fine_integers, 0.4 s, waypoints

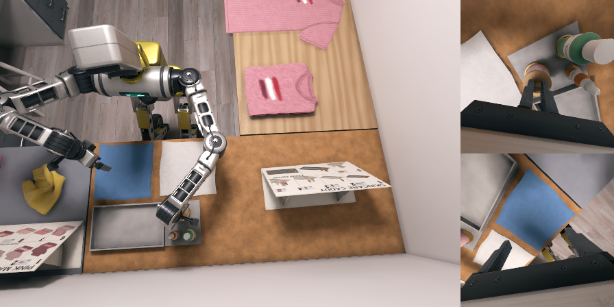R 380 -120 223, 0 0 -100, -57 -82 0, 110. L 573 189 98, 0 0 -100, 84 -55 0, 15. Base. Camera 577 383 1123, -25 1 -97, -2 100 1
37974,-12004,22257,-29930,9402,-40,11000,57286,18897,9848,27621,14950,-21,1458,0,0,0

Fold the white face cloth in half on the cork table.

37789,-7465,22244,-28824,12419,-47,11000,56680,19193,11947,27501,15193,-19,3458,-2,0,-1
